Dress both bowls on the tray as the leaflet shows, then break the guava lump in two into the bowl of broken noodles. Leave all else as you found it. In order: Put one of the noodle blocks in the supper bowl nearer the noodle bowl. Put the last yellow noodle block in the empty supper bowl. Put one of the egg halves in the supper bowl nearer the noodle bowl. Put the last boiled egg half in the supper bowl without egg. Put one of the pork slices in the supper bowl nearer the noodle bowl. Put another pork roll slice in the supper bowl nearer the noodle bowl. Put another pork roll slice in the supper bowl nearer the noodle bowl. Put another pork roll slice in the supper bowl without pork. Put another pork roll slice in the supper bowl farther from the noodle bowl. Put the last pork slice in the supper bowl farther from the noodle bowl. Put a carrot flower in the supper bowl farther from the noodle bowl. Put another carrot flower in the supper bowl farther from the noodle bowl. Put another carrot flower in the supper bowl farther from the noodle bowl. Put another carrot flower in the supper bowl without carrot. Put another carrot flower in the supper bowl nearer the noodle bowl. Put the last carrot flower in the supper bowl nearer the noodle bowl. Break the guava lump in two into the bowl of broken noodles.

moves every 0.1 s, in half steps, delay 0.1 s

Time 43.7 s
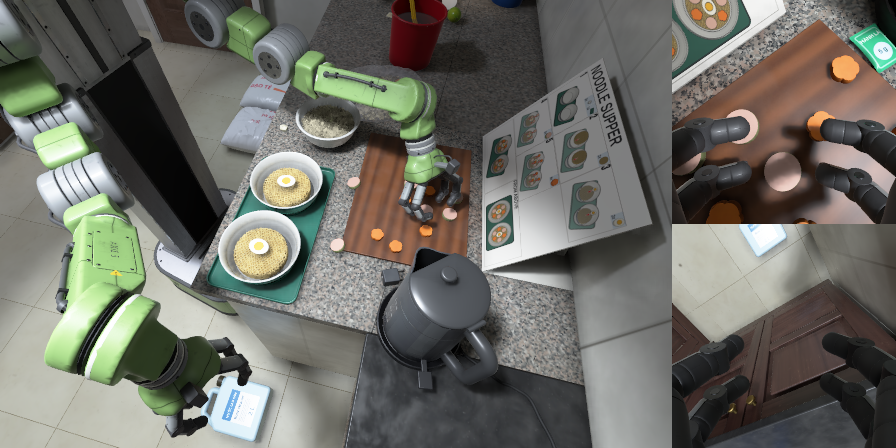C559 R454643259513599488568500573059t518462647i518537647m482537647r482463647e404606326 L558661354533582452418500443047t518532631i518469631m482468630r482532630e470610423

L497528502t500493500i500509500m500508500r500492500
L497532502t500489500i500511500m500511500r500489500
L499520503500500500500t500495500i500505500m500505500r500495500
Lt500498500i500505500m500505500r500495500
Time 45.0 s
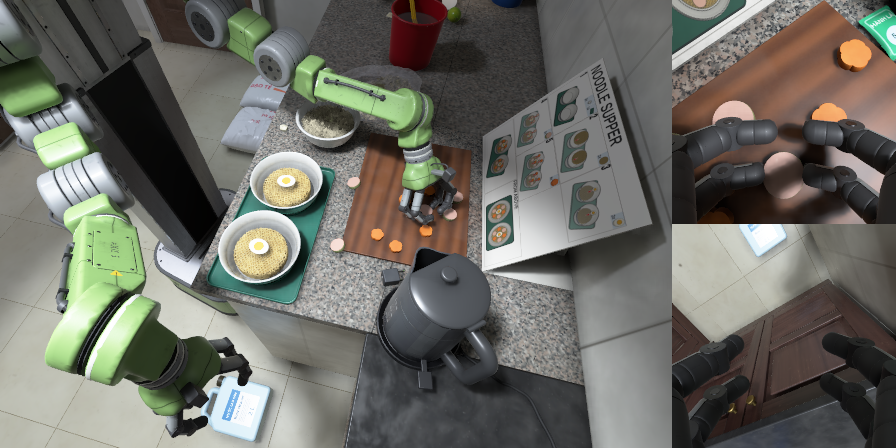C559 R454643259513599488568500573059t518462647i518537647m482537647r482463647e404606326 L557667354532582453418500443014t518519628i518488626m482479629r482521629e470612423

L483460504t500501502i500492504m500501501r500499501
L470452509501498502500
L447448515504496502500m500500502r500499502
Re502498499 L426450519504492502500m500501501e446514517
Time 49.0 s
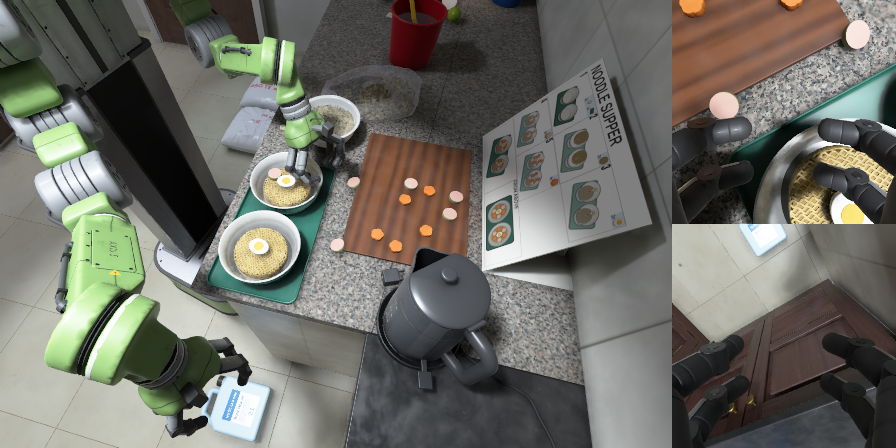C559 R454643259513599488568500573059t518462647i518537647m482537647r482463647e404606326 L496652373532589469431500428044t518530631i518470630m482470631r482530631e424619449

L615496491494508495500
L615496491495508493500
L617496490495510493500
L617498487494510495500
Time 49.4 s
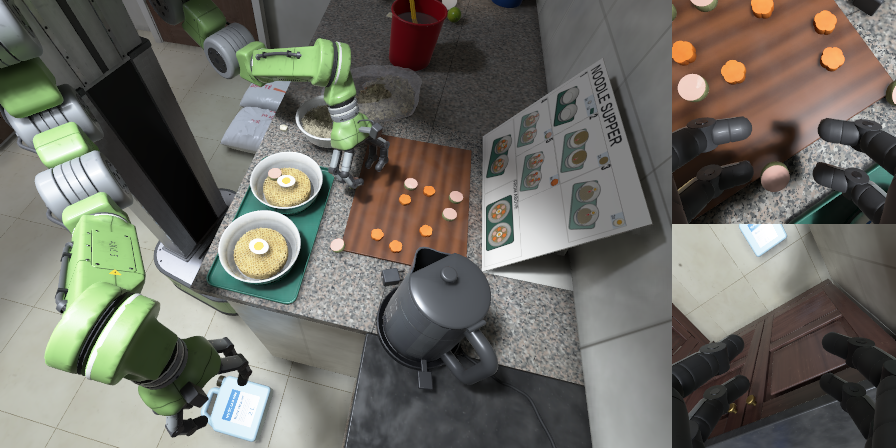C559 R454643259513599488568500573059t518462647i518537647m482537647r482463647e404606326 L521652371533587464426500432044t518530631i518470630m482470631r482530631e438619438

L616498489494508495500
L617498490495508493500
L614500490495508493500
L616504489493508493500
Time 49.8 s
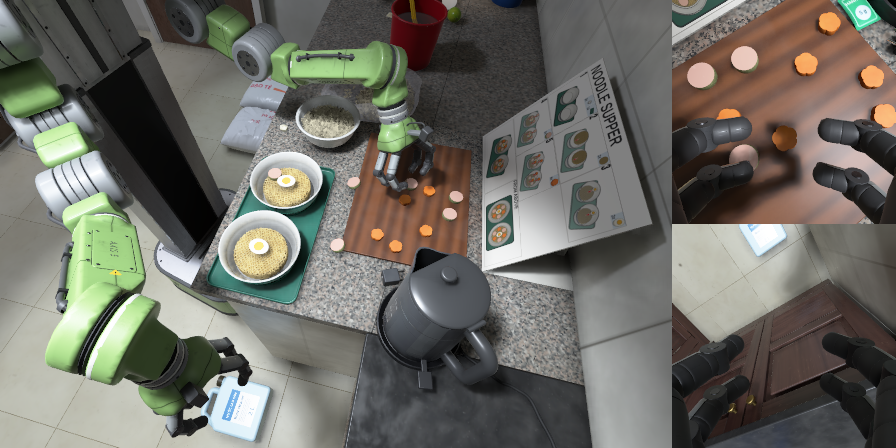C559 R454643259513599488568500573059t518462647i518537647m482537647r482463647e404606327 L545652368532585459422499438044t518530631i518470630m482470631r482530631e456615431

L613510488493508493500
L603516490494506495500
L589524492497506495500
L567528495
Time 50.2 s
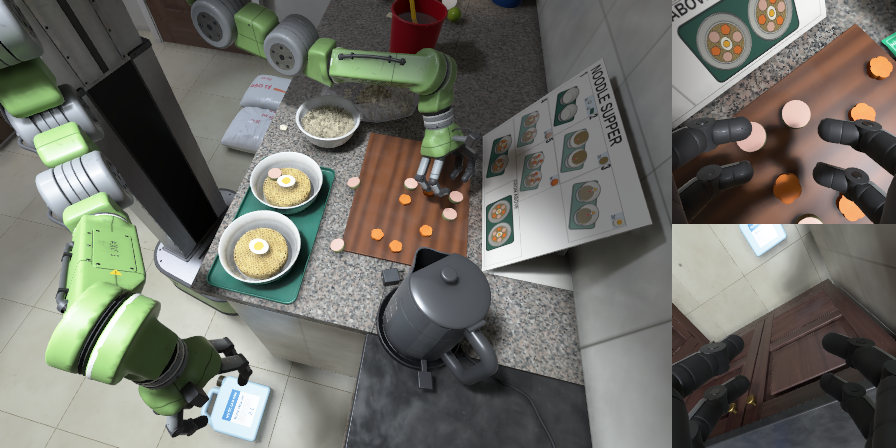C559 R454643259513599488568500573059t518462647i518537647m482537647r482463647e404606327 L568655365532583454418499442044t518530631i518470630m482470631r482530631e476607426

L547530497498502497500
L524526496
L508518497
L499510498
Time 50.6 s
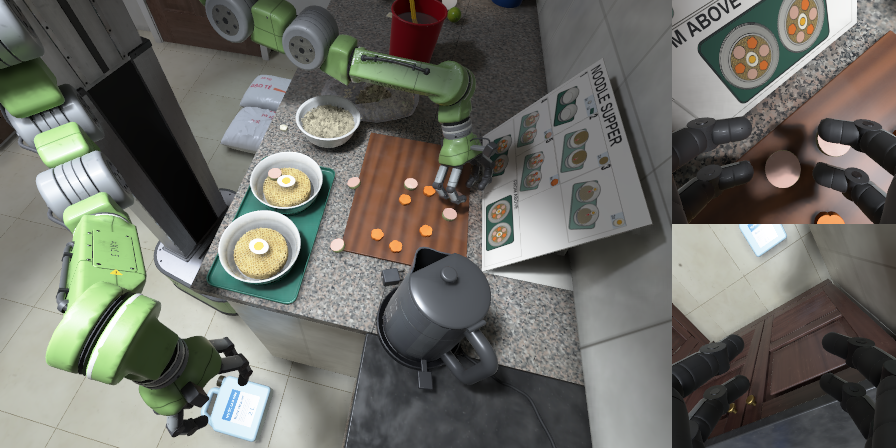C559 R454643259513599488568500573059t518462647i518537647m482537647r482463647e404606327 L578660364532582452417499444044t518530631i518470630m482470631r482530631e486602424

hold
hold
hold
L497514502t500496500i500503500m500503500r500497500e503492498
L495528503t500494500i500505500m500509500r500495500
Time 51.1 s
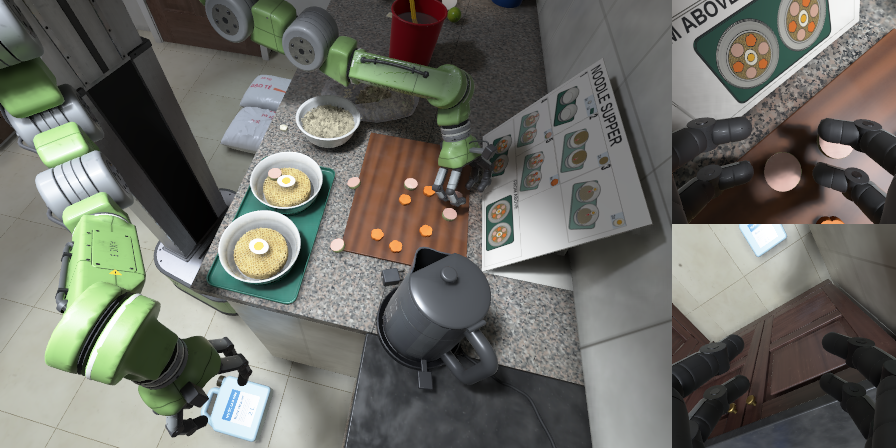C559 R454643259513599488568500573059t518462647i518537647m482537647r482463647e404606327 L578661364532582452417500444044t518530631i518470630m482470631r482530631e486602424

L495528503m500505500r500495500
L497520502t500497500i500505500m500505500r500495500
L498510501t500498500i500505500m500504500r500495500
Li500505500m500504500r500495500
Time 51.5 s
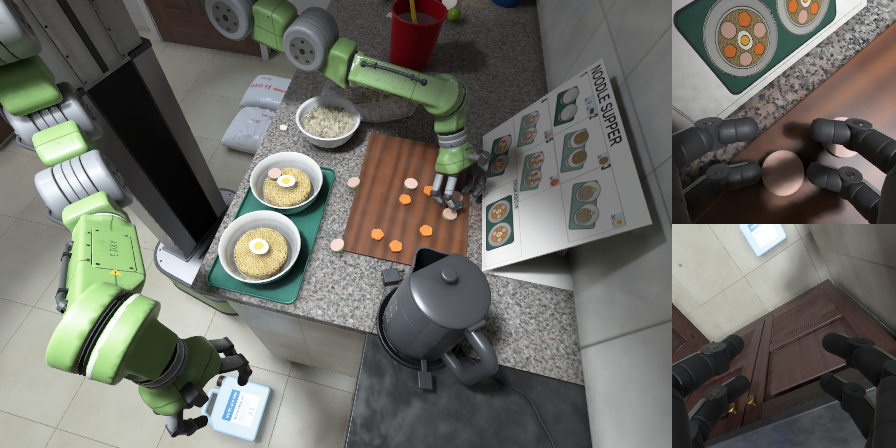C559 R454643259513599488568500573059t518462647i518537647m482537647r482463647e404605327 L577667364532582452417500444033t518524631i518475630m482476631r482525631e486602423

Lt500498500
Lt500497500m500500499r500501500
Lt500500499i500502499m500503498r500497498
L497500502t500499498i500504498m500507497r500494497
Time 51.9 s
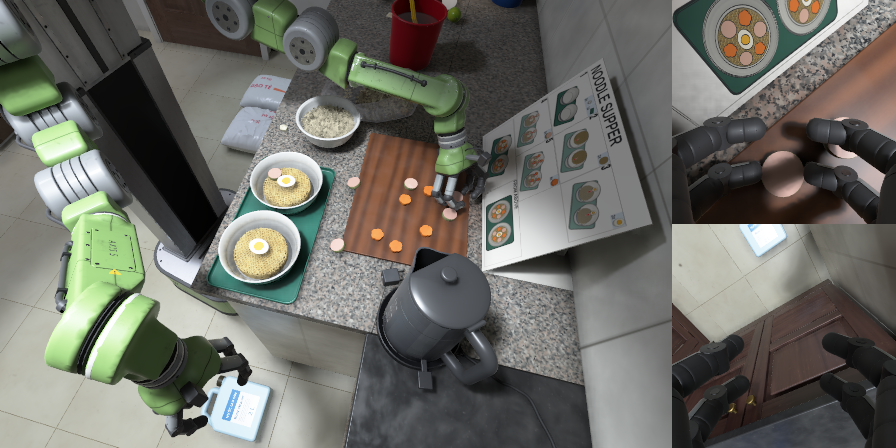C559 R454643259513599488568500573059t518462647i518537647m482537647r482463647e404605327 L577667364532582453417500444025t518522631i518480630m482477631r482522631e487602423

L494492502t500497497i500507496m500510496r500491496
L494480502i500507497r500491496
L486462500i500504498m500509497r500491497
L471450500499504498500t500499500i500502500m500508497
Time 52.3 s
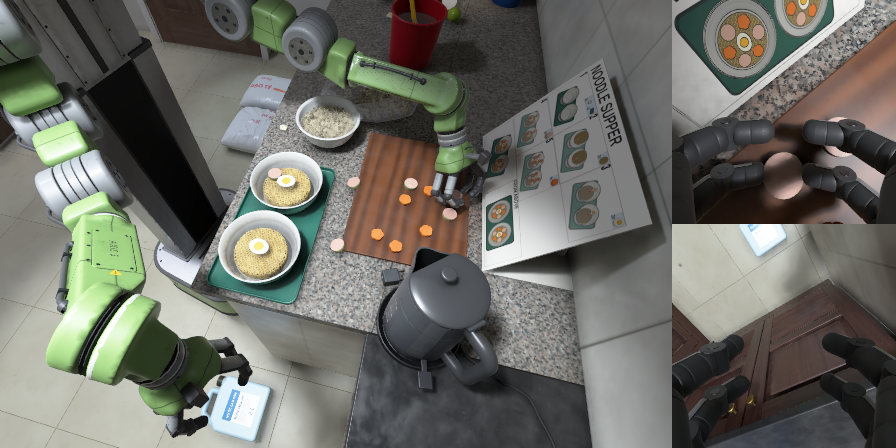C559 R454643259513599488568500573059t518462647i518537647m482537647r482463647e404605327 L577665364532582453417500444016t518519628i518486627m482479630r482521629e486602424

L448446499499512498500t500500501i500500501r500493498
L430446497497518499500t500501503i500493504m500500501r500500501
L412454495497522499500
L402464495496524498500r500500501
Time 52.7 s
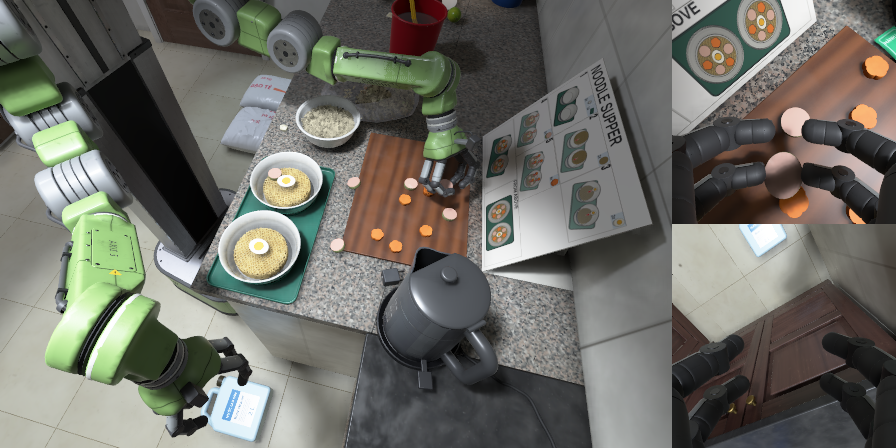C559 R454643259513599489568500573059t518462647i518537647m482537647r482463647e404605327 L565654364529581449413500451019t518519630i518484629m482479630r482521630e477605426

Re502498499 L395476495494524499500m500501501e436534520
L392484494496524501500r500498500e434532521
L392492494496524501500m500502500e439528520
L392496494496526501500
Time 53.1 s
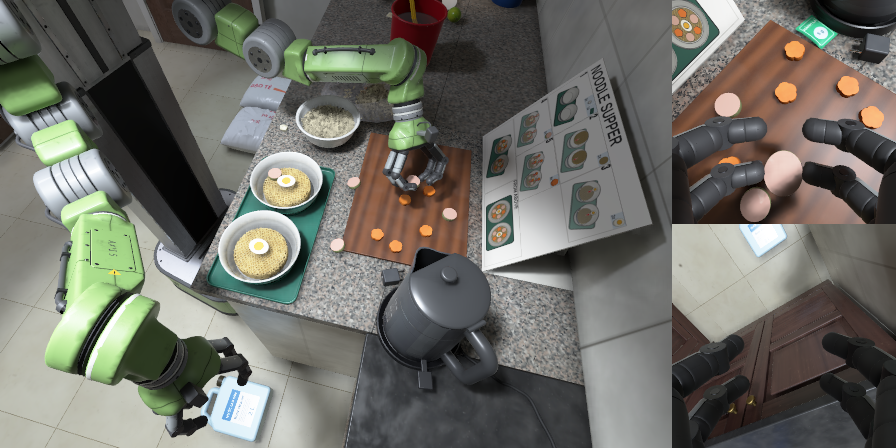C559 R454643259512599489568500573059t518462647i518537647m482537647r482463647e404605327 L543649362522579443406501465023t518520631i518480631m482479632r482521631e463612431

L390502495497526502500m500503499
L390500495497526502500r500497499
L390500495496524501500
L390498495494524502500
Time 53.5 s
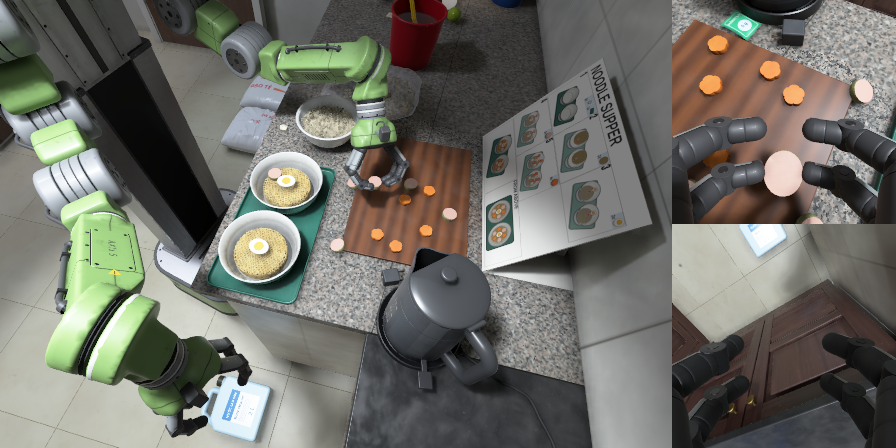C559 R454643259513599489568500573059t518462647i518537647m482537647r482463647e404605327 L521649361512577438402501482023t518520631i518480631m482479632r482521631e449617436

L390500495494526502500m500503498
L390500495496526501500m500504498r500497498
L391500497497526502500r500496498
L391500497497526502500
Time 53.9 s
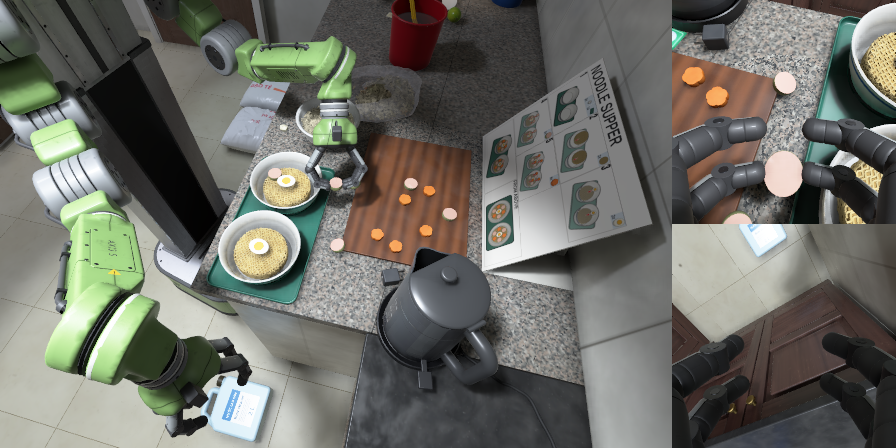C559 R454643259513599489568500573059t518462647i518537647m482537647r482463647e404605327 L498649360502575434400501499023t518520631i518480631m482479631r482521631e436619442

L390504495495526503500
L393508496494524502500m500504498
L406518497497518502500
L421528498498510501500
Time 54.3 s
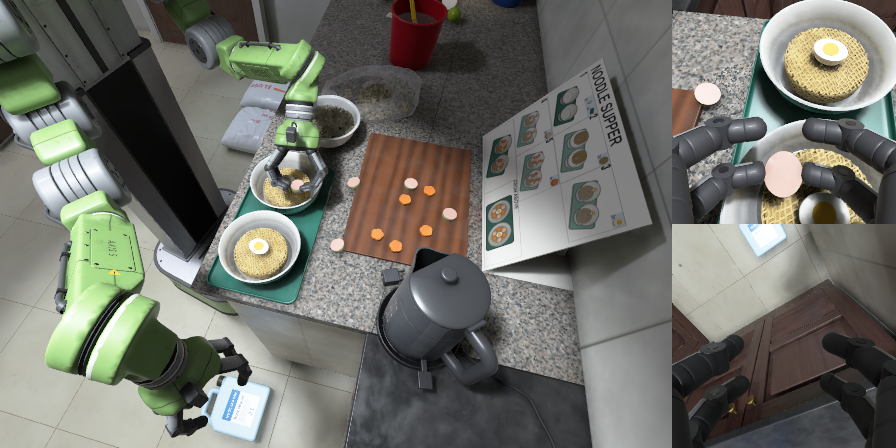C559 R454643259513599489568500573059t518462647i518537647m482537647r482463647e404605327 L476650359491574433401501515023t518520631i518480631m482480631r482521631e425620448

L451536499r500496498
L479538502498502501500
L497530502r500495498
L501518502
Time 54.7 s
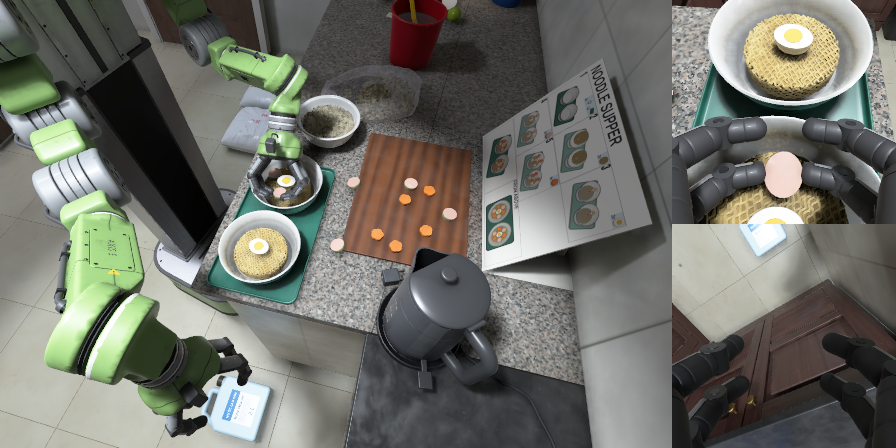C559 R454643259513599488568500573059t518462647i518537647m482537647r482463647e404605327 L467657358488573433402501518023t518520631i518480631m482480631r482520631e420621453

L500508500
hold
hold
hold
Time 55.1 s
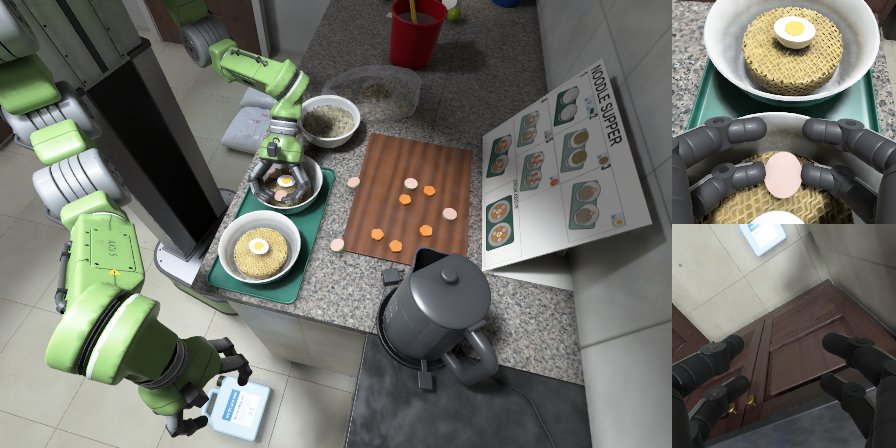C559 R454643259513599488568500573059t518462647i518537647m482537647r482463647e404605327 L467659358488573433402500518023t518520631i518480631m482480631r482520630e420622453

Lm500504499
L499498503t500506500i500494500m500498499r500502499
Lt500510500i500490500m500492499r500508499
L499496503m500491499r500509499
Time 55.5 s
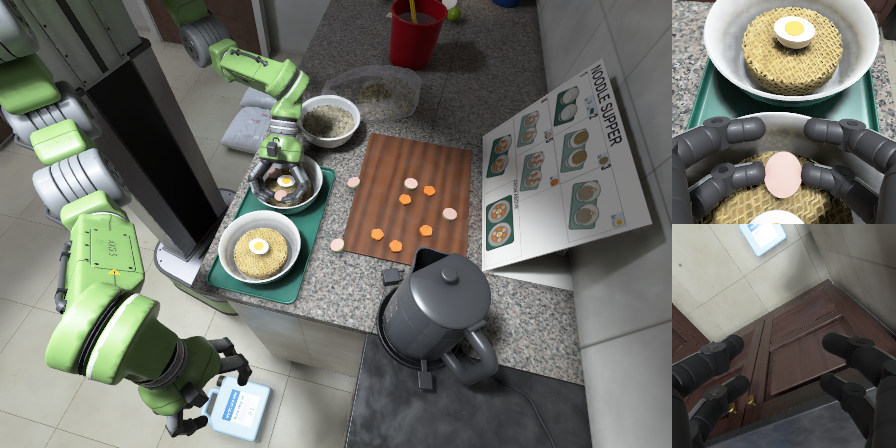C559 R454643259513599488568500573059t518462647i518537647m482537647r482463647e404605327 L467659358488573433402500518028t518522631i518478631m482479630r482521630e420622453

L499494503m500492500r500508500
L501486502t500502500
L505474504r500502501
L522466507m500500501
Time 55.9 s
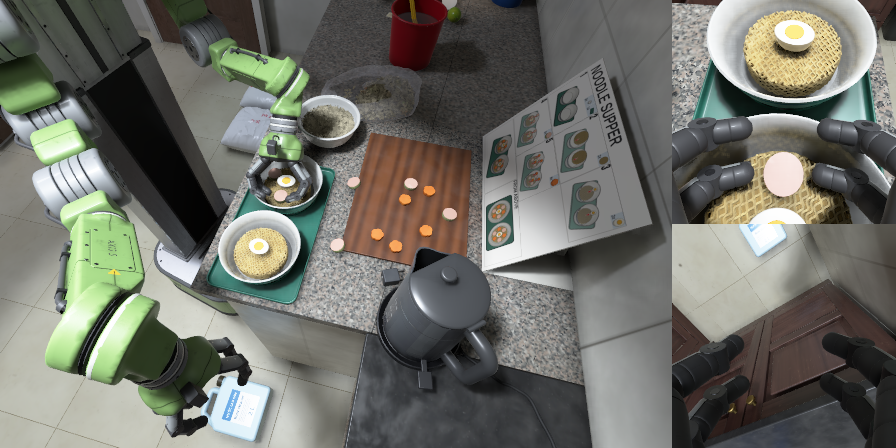C559 R454643259513599488568500573059t518462647i518537647m482537647r482463647e404605327 L468657358488573433402500518043t518530631i518471631m482470630r482529630e420622453

L548468510500498500500e526496475
L575472514503494501500e540498466
L596480519506488501500
L608484520506484498500
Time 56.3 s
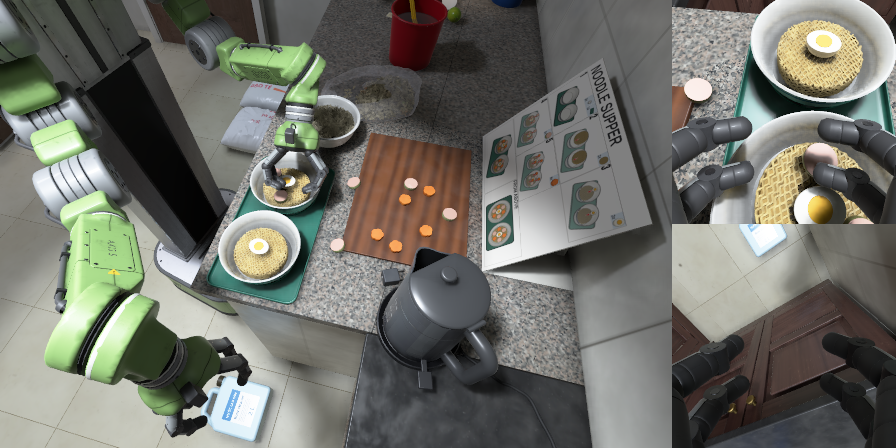C559 R454643259513599488568500573059t518462647i518537647m482537647r482463647e404605327 L479651361490574433401500515043t518530631i518470631m482470631r482530630e424621449

L612490522506484498500
L611494524506484498500
L611498524506484498500
L611500524508484497500
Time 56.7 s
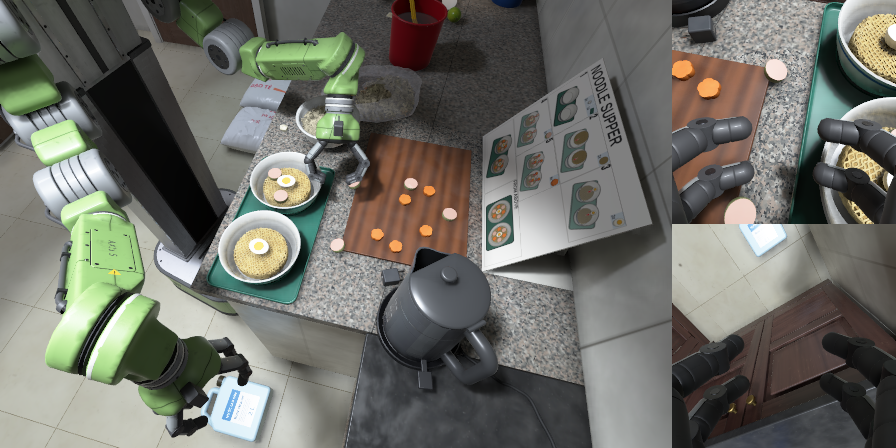C559 R454643259513599488568500573059t518462647i518537647m482537647r482463647e404605327 L503650365497577436400499504043t518530631i518470631m482470631r482530630e437618442

L611502524508482497500
L611506521506482498500
L611512521507484500500
L604520521506484498500
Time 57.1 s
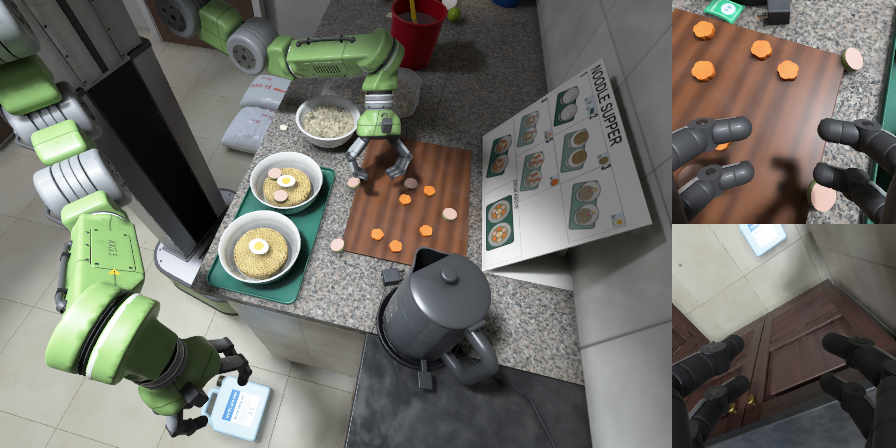C559 R454643259513599488568500573059t518462647i518537647m482537647r482463647e404605327 L527651369504579439400499493043t518530631i518470631m482470631r482530630e452615437

L591526520506484498500
L573532515505488497500
L554534512
L532532507501496497500
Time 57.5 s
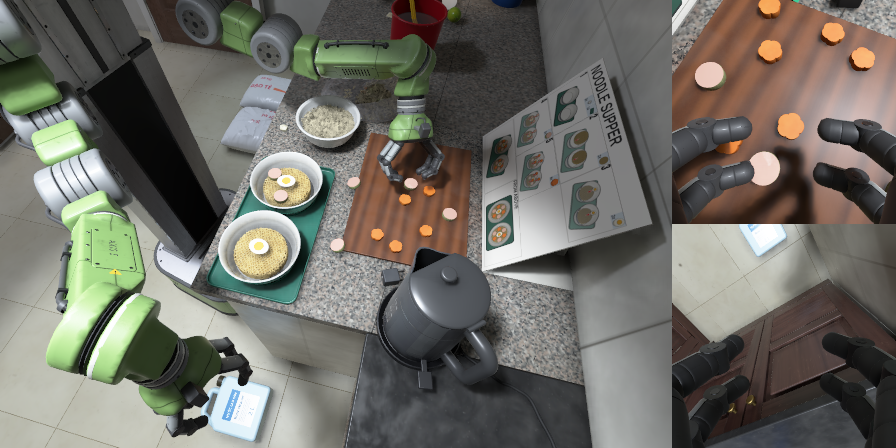C559 R454643259513599488568500573059t518462647i518537647m482537647r482463647e404605327 L545657373508582443401499485043t518530631i518470631m482470631r482530630e466611434

L513524505
L502514503
L498506501
hold
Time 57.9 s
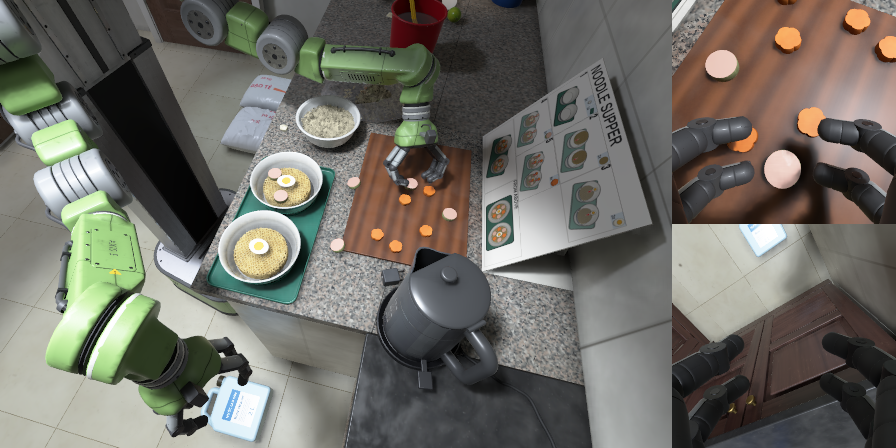C559 R454643259513599488568500573059t518462647i518537647m482537647r482463647e403605327 L549661374510582443401500483043t518530631i518470631m482470631r482530630e469612434

hold
hold
L500514500t500494500i500505500m500505500r500495500
L498528501r500490500
L498530501i500505500m500505500r500495500
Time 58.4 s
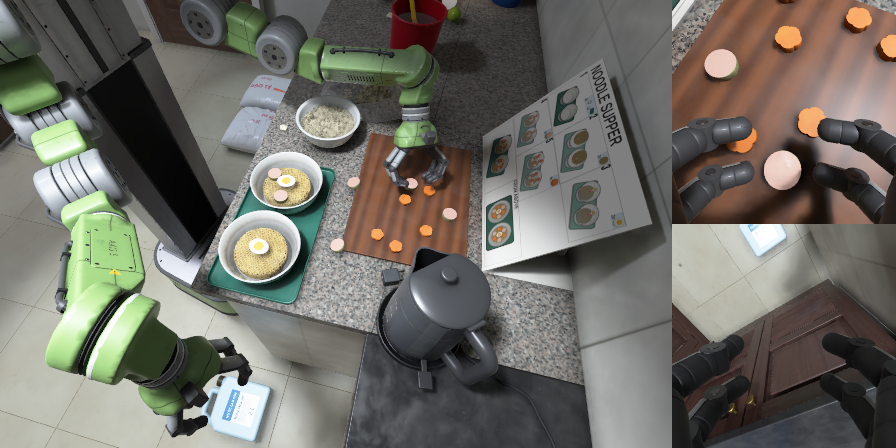C559 R454643259513599488568500573059t518462647i518537647m482537647r482463647e404605327 L549662373510582443401500483042t518529631i518471631m482471631r482529630e469612434

L498522501500500500500t500498500i500505500m500505500r500495500
Lt500498500i500505500m500505500r500497500
hold
Lt500497500m500500499r500501500
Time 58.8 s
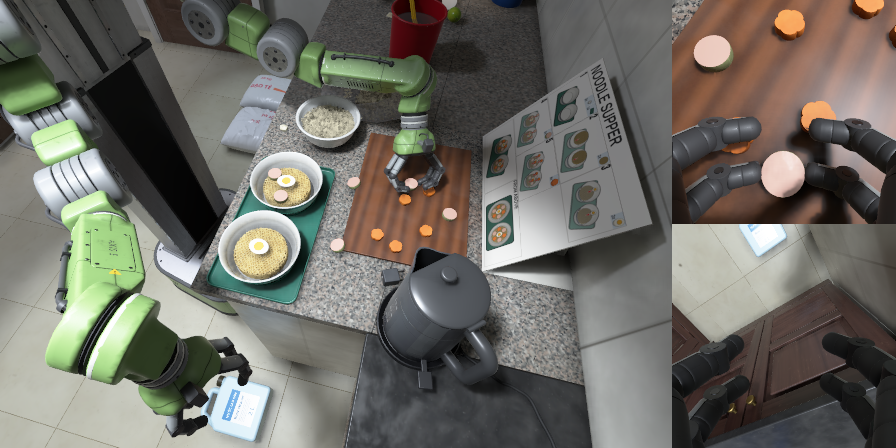C559 R454643259513599488568500573059t518462647i518537647m482537647r482463647e404605327 L549667373510582443401500483030t518524631i518477631m482477631r482523631e469614434

Lt500501499m500502499r500498499
Lt500499498i500504498m500505498r500495498
Lt500498498i500507497m500509497r500492497
L497492502t500496498i500508496m500510496r500490496
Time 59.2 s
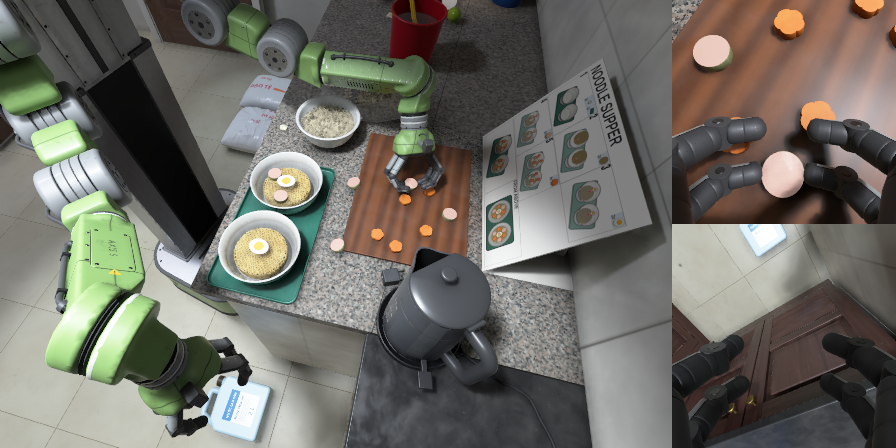C559 R454643259513599488568500573059t518462647i518537647m482537647r482463647e404605327 L549667373510582443401500483025t518522630i518481630m482478630r482522630e469614434

L494480502
L483464500500504500500i500503499
L470454499500510500500i500500501m500507497r500493497
L456452499503518501500t500501502i500493504m500501501r500500501
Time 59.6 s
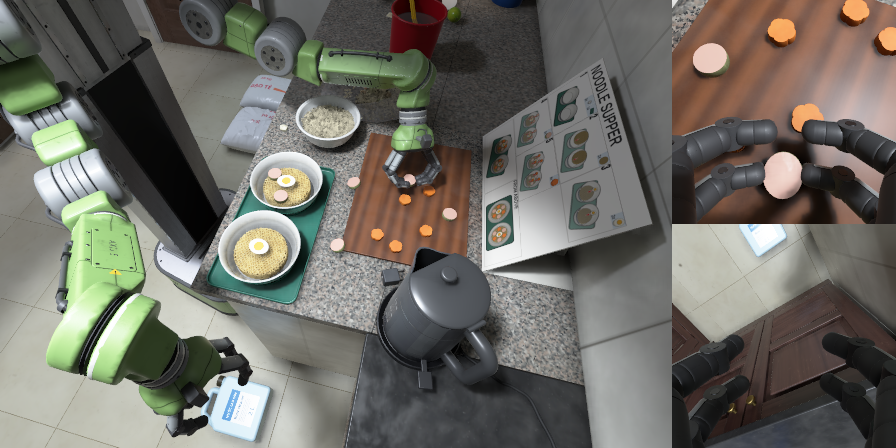C559 R454643259513599488568500573059t518462647i518537647m482537647r482463647e404605327 L547664373509582443401500484015t518519628i518488627m482480629r482520630e468613434

L444458497503526501500
L436466498506534501500t500501502e484494499
L428470498506538501500i500497501m500501501r500499501e486496497
L427476499506538501500
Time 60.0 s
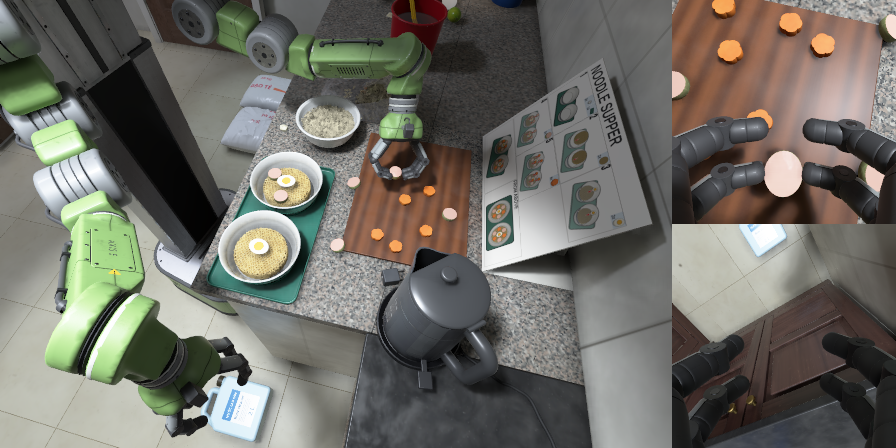C559 R454643259513599488568500573059t518462647i518537647m482537647r482463647e404605327 L534655373498584445400501504022t518520630i518481630m482479631r482521631e464612435

L426482498504538502500m500502500
L426490498506538501500r500498499
L427492499504538499500
L428496501504538499500m500503499r500497499
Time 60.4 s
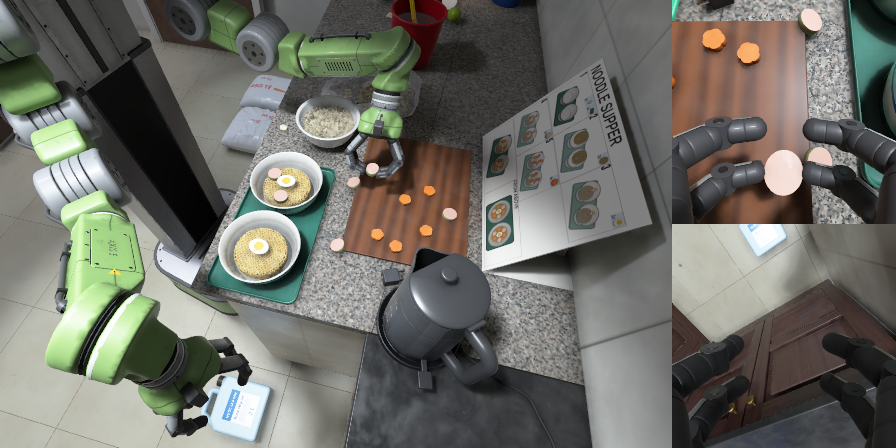C559 R454643259513599488568500573059t518462647i518537647m482537647r482463647e404605327 L519652372485586451405501530023t518520630i518480631m482479632r482521632e459611434

L430498500504538499500r500497499
L431500499504540499500m500503498r500497498
L432500500504540499500
L433500502504538499500m500503498
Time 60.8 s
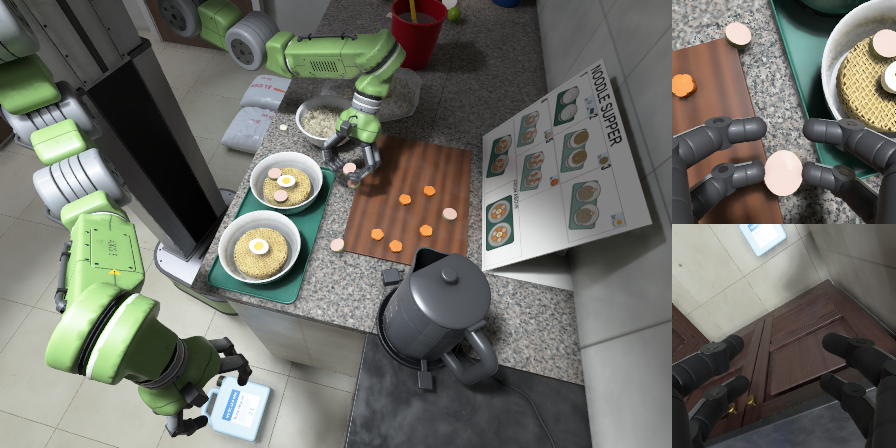C559 R454643259513599488568500573059t518462647i518537647m482537647r482463647e404605327 L504651372474587459416501555023t518520630i518480631m482479631r482521631e454610434

L436500502504538499500m500504498r500497498
L436500502503538498500
L438500501503538498500r500496499
L439500503503538498500r500496499
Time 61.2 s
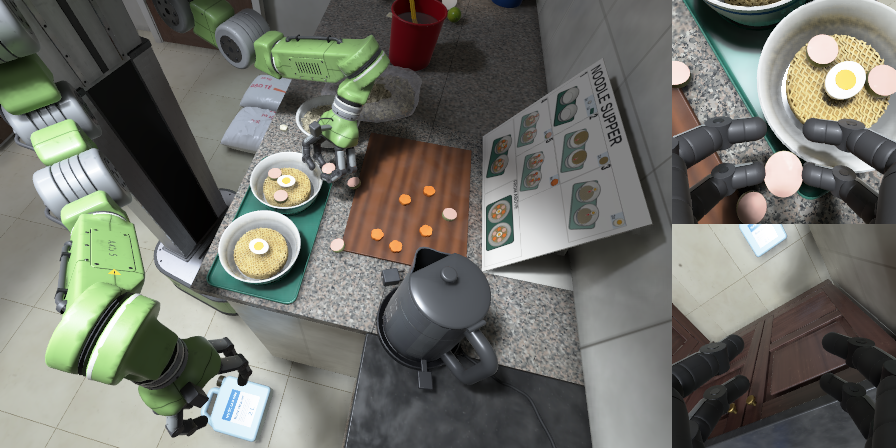C559 R454643259513599488568500573059t518462647i518537647m482537647r482463647e404605327 L491652373467589469434501575023t518520630i518480631m482480631r482521630e449609434

L442504503503538498500
L442512503503532498500
Re502498499 L446518503503526498500e478514503
L465528502502516499500m500504499
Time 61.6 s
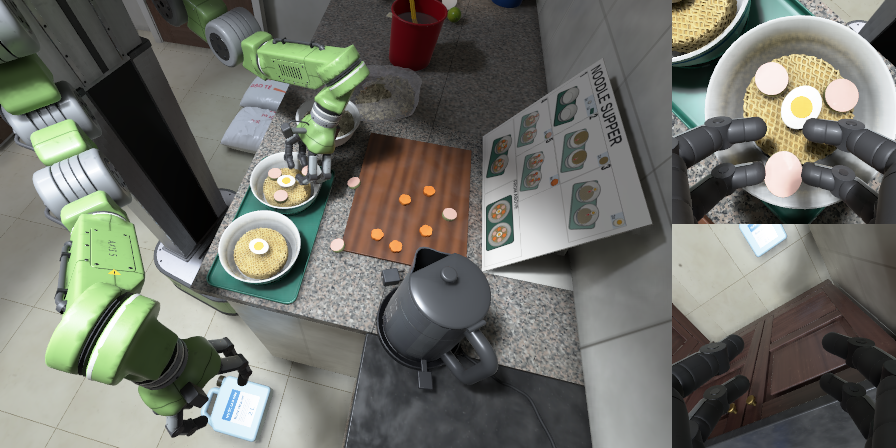C559 R454643259513599488568500573059t518462647i518537647m482537647r482463647e404605327 L478653374462591480454500589023t518520630i518480631m482480630r482521631e443608434

L484536501r500496499
L497530502
L499518503
L499508503r500495498
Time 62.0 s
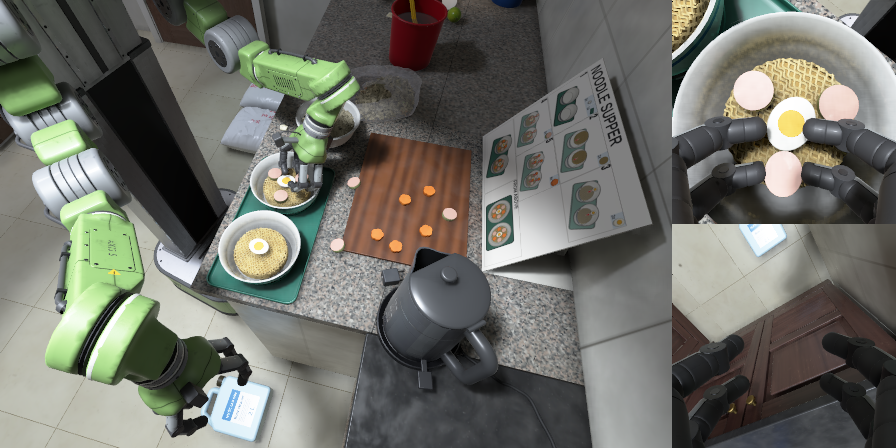C559 R454643259513599489568500573059t518462647i518537647m482537647r482463647e404604327 L475660374462591483458500591023t518520631i518480631m482480631r482520631e441612434

hold
hold
hold
hold
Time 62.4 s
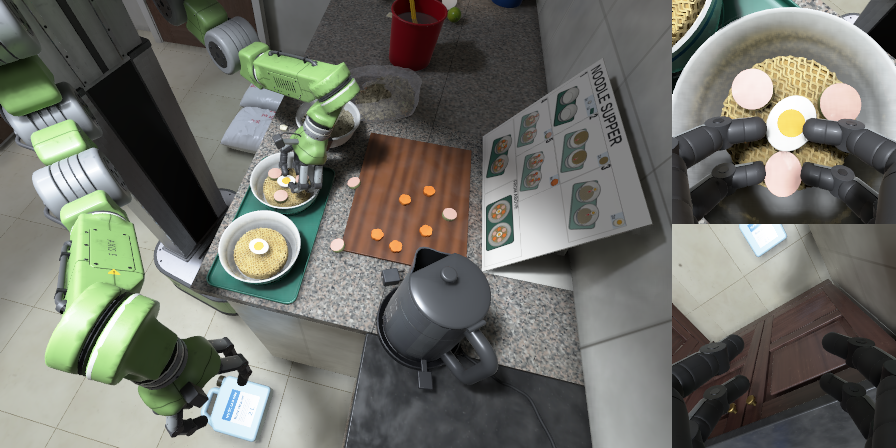C559 R454643259513599488568500573059t518462647i518537647m482537647r482463647e404604327 L475660374462591483458500591023t518520631i518480631m482480631r482520631e441613434

L498498501t500503500i500497500m500502498r500499498
L498496501t500509501i500491500m500495499r500505499
L499494503t500510501i500490500m500492499r500509499
L499490503m500491500r500509500
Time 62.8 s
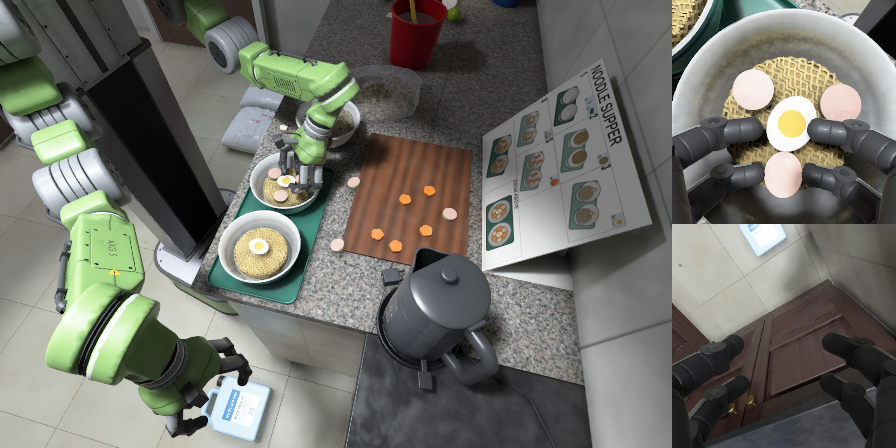C559 R454643259513599488568500573059t518462647i518537647m482537647r482463647e404604327 L475660373462591483458500591033t518525631i518476631m482478630r482522630e441613434

L501482502t500503500
L507474503500502500500i500499500r500503501
L529470507499504498500t500500499m500499501
L550472509496508498500
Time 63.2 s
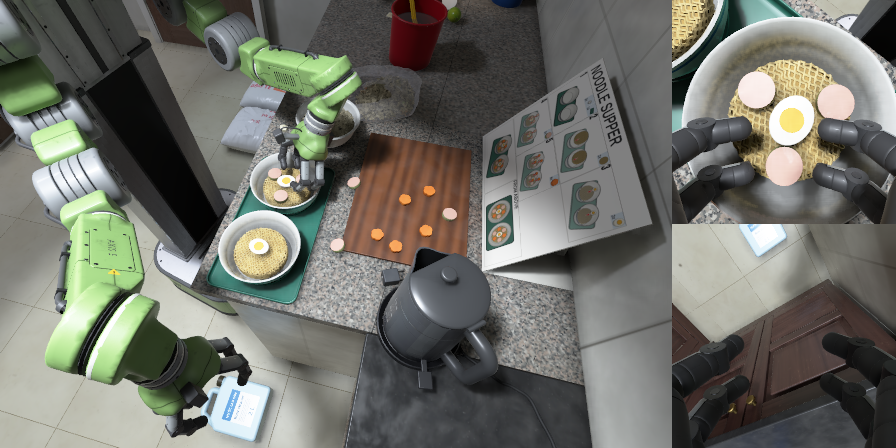C559 R454643259513599488568500573059t518462647i518537647m482537647r482463647e404604327 L477656374462591483459500591044t518530631i518470631m482470630r482530630e442611434

L565480514494518495500
L570490517493526493500
L572498516490530492500e549482483
L569506516490530492500e548482484
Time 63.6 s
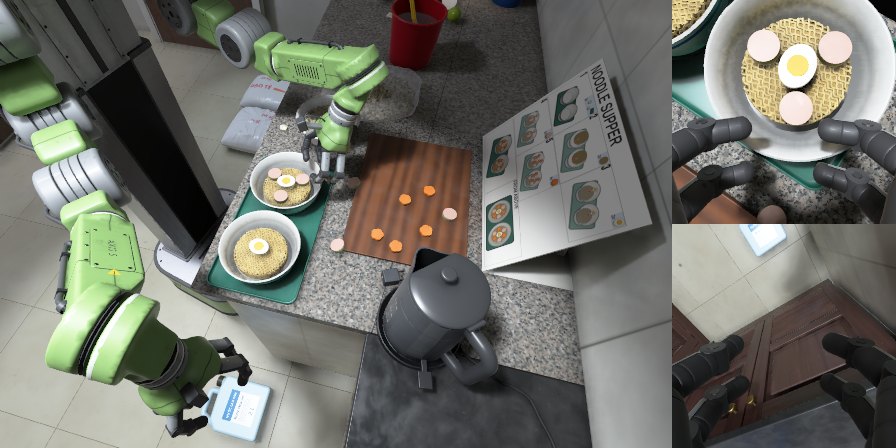C559 R454643259513599488568500573059t518462647i518537647m482537647r482463647e404604327 L490653376462591484472505596044t518530630i518470631m482470631r482530631e450606431

L565516516492526491500e544490487
Re502500499 L558528514493522493500e541502489
L543534509494514495500
L527534508
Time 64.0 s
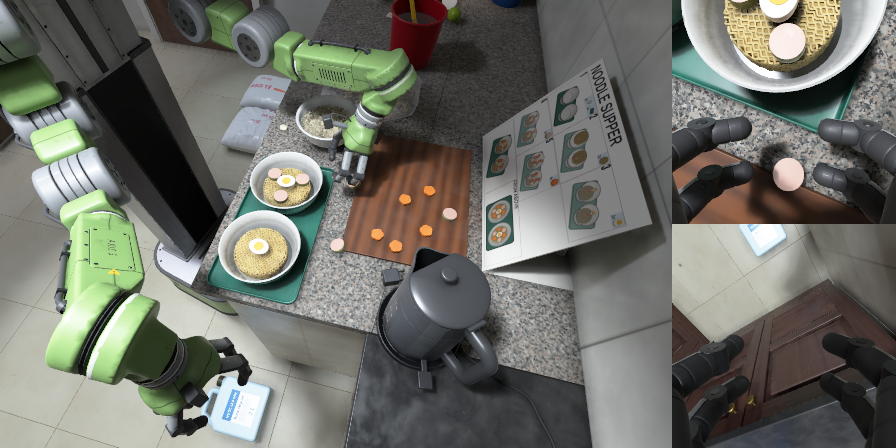C559 R454643259513599488568500573059t518462647i518537647m482537647r482463647e403604327 L504657379463592485490512599044t518530630i518470631m482470631r482530631e460604428

L512526504498502497500
L504516502
L499508503
hold
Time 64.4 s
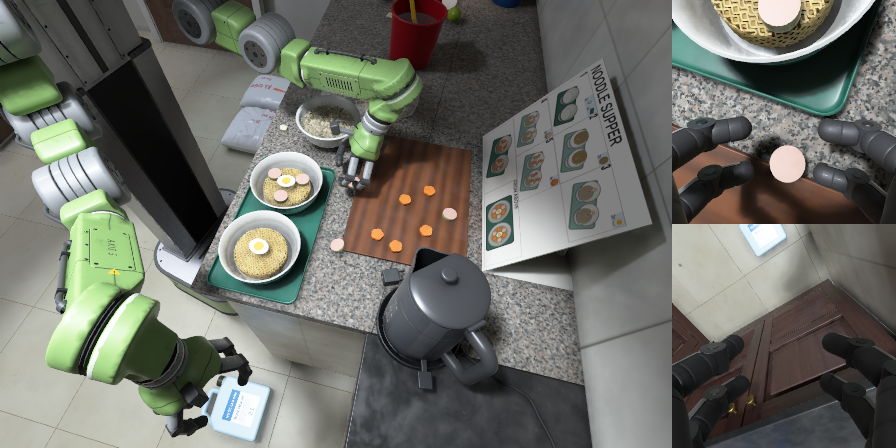C559 R454643259513599488568500573059t518462647i518537647m482537647r482463647e403604327 L507662379463592485492513599044t518530630i518470631m482470631r482530631e462607427

hold
L498518501t500496500i500503500m500503500r500497500
L500534500t500494500i500505500m500505500r500492500
L498536501i500505500m500505500r500495500
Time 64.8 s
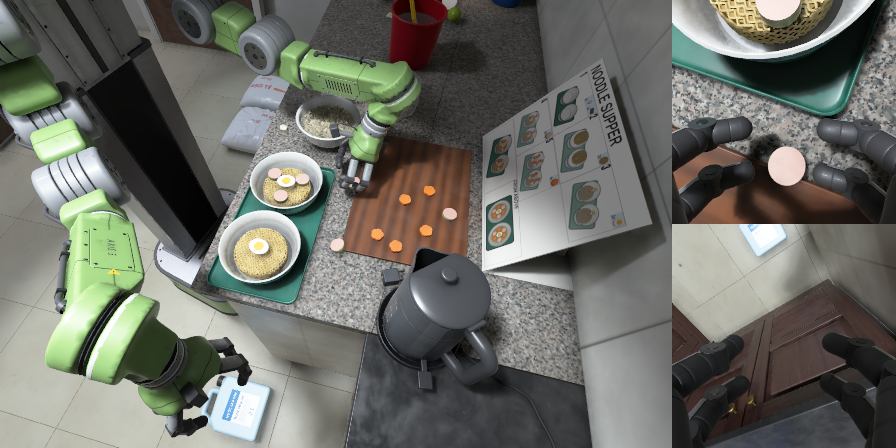C559 R454643259513599488568500573059t518462647i518537647m482537647r482463647e403604327 L506665379464592485492513599041t518528630i518471631m482471631r482529631e462608427

L498524501502500499500t500497500i500505500m500505500r500495500
Lt500498500i500505500m500505500r500495500
L498502501i500505500m500505500
L499502503t500498500m500501500r500499500
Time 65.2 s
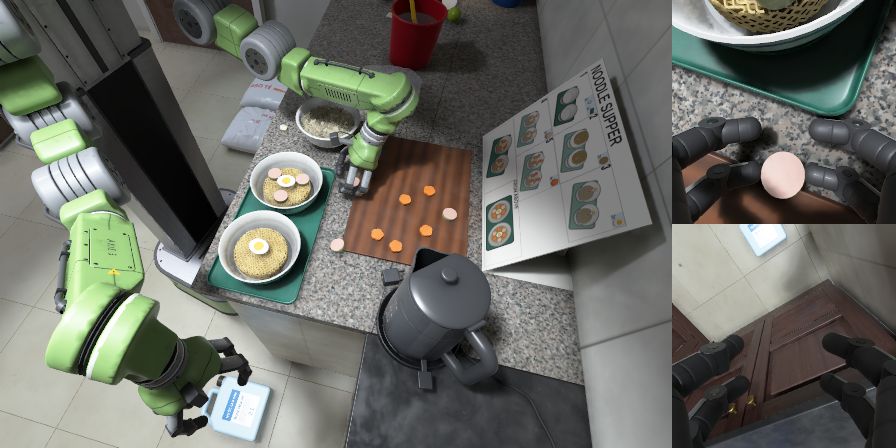C559 R454643259513599488568500573059t518462647i518537647m482537647r482463647e403604327 L507669379464592485492513599030t518524630i518477631m482477631r482523631e462611427

Lt500497500r500501500
Lt500500499i500502499m500503499r500497499
L499500503t500499499i500505498m500506498r500493498
L499490503t500498498i500508496m500510496r500490496
L497480499t500497499m500510496r500490496
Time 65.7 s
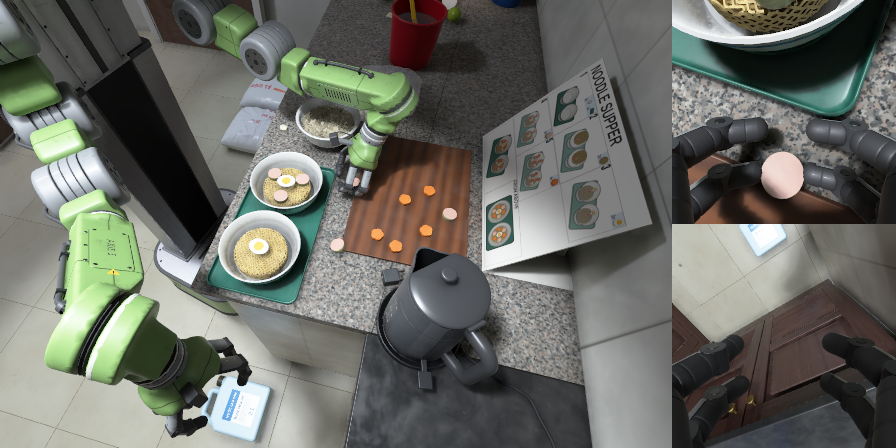C559 R454643259513599488568500573059t518462647i518537647m482537647r482463647e403604327 L507669379464592485492513599023t518522630i518482629m482477630r482521631e462611427

L490462492t500497499r500491496
L481450484501498502500t500499500i500501500m500508497
L469442468502496503500t500501502i500493504m500501501r500500501
L456440453505494504500m500501501r500500501
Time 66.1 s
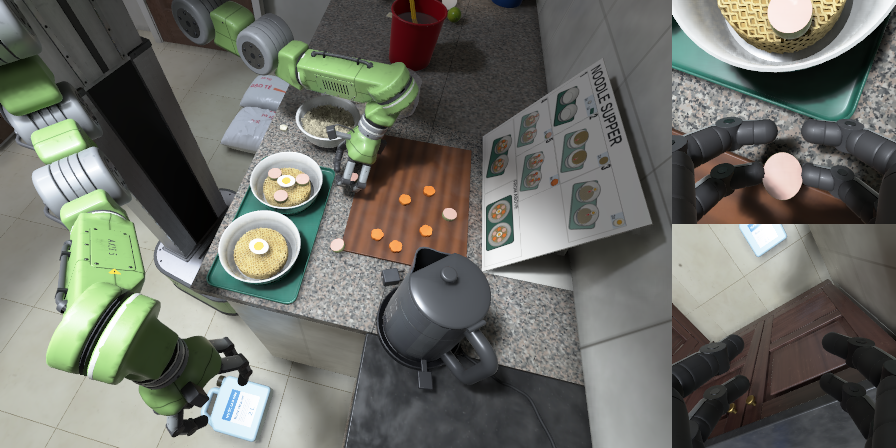C559 R454643259513599488568500573059t518462647i518537647m482537647r482463647e403604327 L504661376464592485491512599015t518519629i518488627m482479630r482520630e461607427

L445446438505492504500m500502501
L436458428505492504500i500497501
L430472422505492504500
L429482420505492504500m500503499
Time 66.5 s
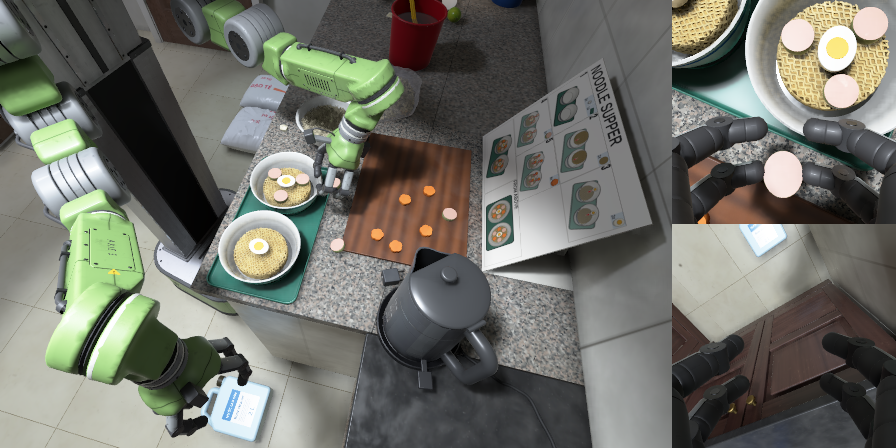C559 R454643259513599488568500573059t518462647i518537647m482537647r482463647e403604327 L492651363463592487486508599023t518520631i518481631m482479632r482521631e458600422

L427490419506490505500r500498499
L427496419505490507500
L427502419503490505500
L430506422503492505500m500503498
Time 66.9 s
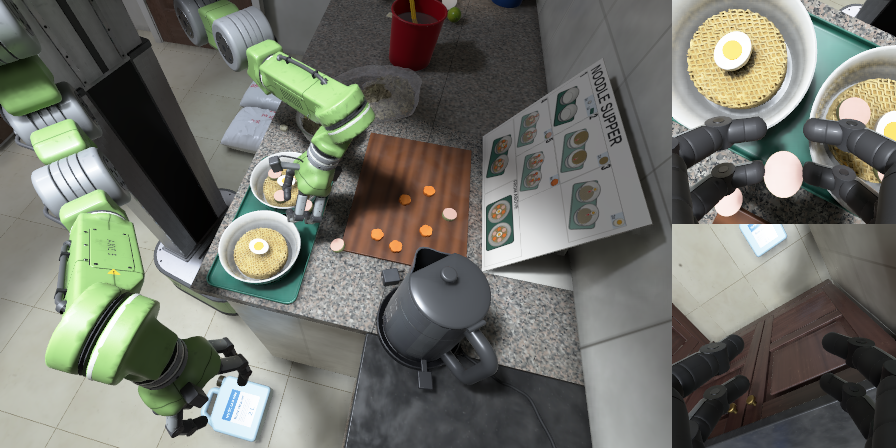C559 R454643259513599488568500573059t518462647i518537647m482537647r482463647e403604327 L477650345460591489479502598024t518520631i518480631m482479632r482521631e454597413

L438516431502494503500m500504498r500497498
L449526443
L469534468
L489536491
